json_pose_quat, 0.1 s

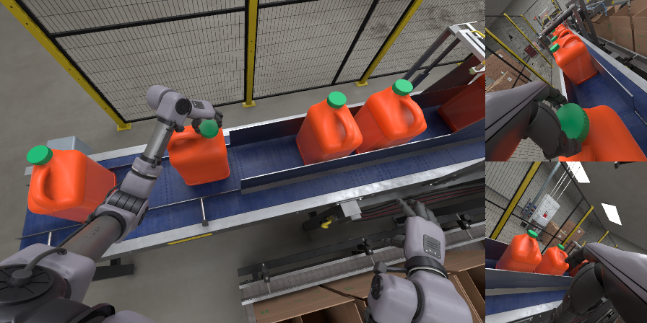R 461 -301 922, 43 0 -90, 90 0 43, 96, tips 15 -12 123, 26 105 124, 5 106 125, -16 106 122, -40 102 103. L 557 338 817, 1 1 -100, -77 64 0, 62, tips 15 -10 124, 24 -88 125, 5 -87 125, -12 -43 56, -28 -40 50. Base. Head 26 66. Camera 214 26 1497, 37 18 -91, 43 -90 0
{"right": {"position": [0.461, -0.301, 0.922], "rotation": [0.155, 0.690, 0.690, 0.156], "gripper": 0.096, "thumb": [0.015, -0.012, 0.123], "index": [0.026, 0.105, 0.124], "middle": [0.005, 0.106, 0.125], "ring": [-0.016, 0.106, 0.122], "little": [-0.040, 0.102, 0.103]}, "left": {"position": [0.557, 0.338, 0.817], "rotation": [0.005, -0.424, 0.906, 0.004], "gripper": 0.062, "thumb": [0.015, -0.010, 0.124], "index": [0.024, -0.088, 0.125], "middle": [0.005, -0.087, 0.125], "ring": [-0.012, -0.043, 0.056], "little": [-0.028, -0.040, 0.050]}, "base": [0.000, 0.000, 0.000], "head": [0.450, 1.151]}

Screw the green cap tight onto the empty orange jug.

{"right": {"position": [0.460, -0.302, 0.922], "rotation": [0.155, 0.690, 0.690, 0.155]}, "left": {"position": [0.556, 0.338, 0.812], "rotation": [0.002, -0.231, 0.973, -0.001], "gripper": 0.048, "thumb": [0.020, -0.053, 0.112], "index": [0.022, -0.064, 0.123], "middle": [0.005, -0.064, 0.120]}}
